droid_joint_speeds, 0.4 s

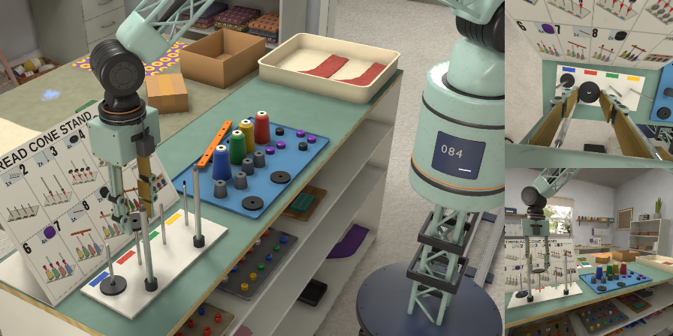R joints 33 57 73 0 50 -121, 833 -521 154, 0 0 -100, -100 4 0, 57. Torso joints 277. Base. Camera 1592 202 931, -73 -42 -54, -50 87 1

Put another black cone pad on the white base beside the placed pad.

[0.00, 0.11, 0.02, -0.01, -0.14, 0.01, 0.71, 0.000, 0.000, 0.000, 0.000]
